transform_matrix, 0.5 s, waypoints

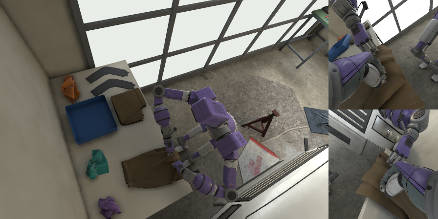R 378 0 19, 1 6 -100, 9 99 6, 0, tips 17 49 117, 20 56 122, 4 62 122, -13 64 122. L 380 148 22, -1 7 -100, -4 100 7, 0, tips 16 -47 118, 21 -59 122, 4 -61 122, -13 -64 122. Base. Camera 790 240 1469, -33 -36 -87, -88 45 15
right matrix: -0.996 0.086 0.005 0.378 0.086 0.995 0.056 0.000 0.000 0.056 -0.998 0.019; gripper: 0.000; thumb: 0.017 0.049 0.117; index: 0.020 0.056 0.122; middle: 0.004 0.062 0.122; ring: -0.013 0.064 0.122
left matrix: -0.999 -0.041 -0.008 0.380 -0.042 0.997 0.068 0.148 0.005 0.068 -0.998 0.022; gripper: 0.000; thumb: 0.016 -0.047 0.118; index: 0.021 -0.059 0.122; middle: 0.004 -0.061 0.122; ring: -0.013 -0.064 0.122
base: 0.000 0.000 0.000

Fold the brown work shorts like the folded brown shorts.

right matrix: -0.996 0.086 0.005 0.378 0.086 0.995 0.055 -0.004 -0.001 0.056 -0.998 0.019; thumb: 0.015 0.033 0.125; index: 0.021 0.060 0.126; middle: 0.004 0.060 0.126; ring: -0.013 0.061 0.122
left matrix: -0.999 -0.041 -0.008 0.380 -0.041 0.997 0.068 0.144 0.005 0.068 -0.998 0.022; thumb: 0.019 -0.063 0.111; index: 0.020 -0.044 0.118; middle: 0.005 -0.053 0.122; ring: -0.013 -0.056 0.122
